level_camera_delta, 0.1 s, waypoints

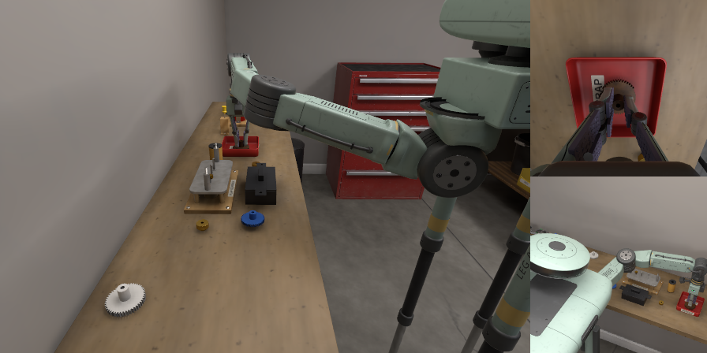R -80 369 988, 0 100 0, 100 0 0, 15. Base. Camera 406, 0 46 89, 100 -1 0

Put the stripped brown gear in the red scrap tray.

R500501500500499500515 B500500500
